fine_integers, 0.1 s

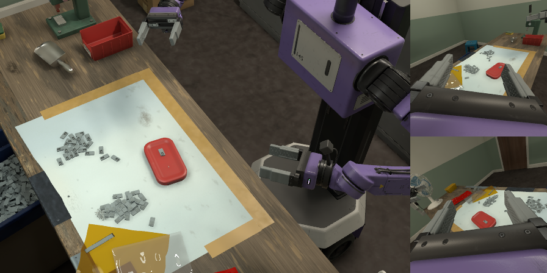R 508 -291 286, 70 71 -7, 68 -70 -21, 94. L 487 254 280, 63 -78 -7, -75 -58 -30, 94. Camera 1083 870 1383, -35 -53 -77, -85 53 1
50778,-29057,28624,-18375,-5474,-15720,9400,48718,25428,27969,16926,-11551,18307,9400

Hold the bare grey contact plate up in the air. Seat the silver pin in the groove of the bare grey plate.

50786,-29059,26176,-18375,-5472,-15714,9400,48725,25432,25524,16927,-11553,18312,9400
